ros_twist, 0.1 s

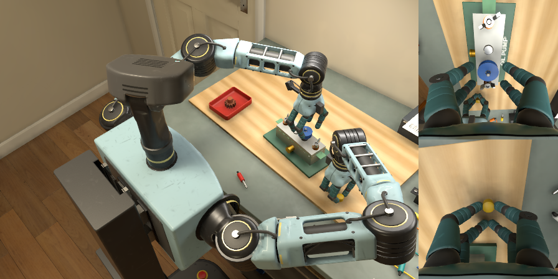R 467 -197 29, 0 0 -100, -100 9 0, 17, tips 19 -16 130, 19 17 131, -19 7 130, -19 -7 131. L 523 -20 129, 0 0 -100, 100 -7 0, 46, tips 19 31 131, 19 -31 131, -19 -31 131, -19 31 131. Base. Camera -168 -531 1033, 37 56 -75, 77 -63 -9

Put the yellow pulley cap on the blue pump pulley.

right_twist: {linear: {x: 0.000, y: 0.000, z: 0.000}, angular: {x: 0.00, y: 0.00, z: 0.00}}
right_gripper: {position: 0.002}
right_thumb: {thumb_x: 0.000, thumb_y: 0.000, thumb_z: 0.000}
right_index: {index_x: 0.000, index_y: 0.000, index_z: 0.000}
right_middle: {middle_x: 0.000, middle_y: 0.000, middle_z: 0.000}
right_ring: {ring_x: 0.000, ring_y: 0.000, ring_z: 0.000}
left_twist: {linear: {x: 0.000, y: 0.000, z: 0.000}, angular: {x: 0.00, y: 0.00, z: 0.00}}
left_gripper: {position: 0.046}
left_thumb: {thumb_x: 0.000, thumb_y: 0.000, thumb_z: 0.000}
left_index: {index_x: 0.000, index_y: 0.000, index_z: 0.000}
left_middle: {middle_x: 0.000, middle_y: 0.000, middle_z: 0.000}
left_ring: {ring_x: 0.000, ring_y: 0.000, ring_z: 0.000}
cmd_vel: {linear: {x: 0.000, y: 0.000}, angular: {z: 0.00}}
